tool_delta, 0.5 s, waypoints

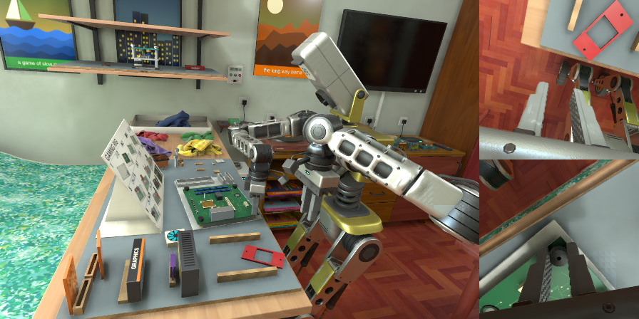R 92 507 832, 0 100 0, -9 0 -100, 18. L 198 352 583, 0 100 0, -29 0 96, 26. Base. Camera 558, 3 36 93, 100 -8 0

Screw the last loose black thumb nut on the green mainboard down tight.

R500500500500500575513 L500500500500500500499 B500500500
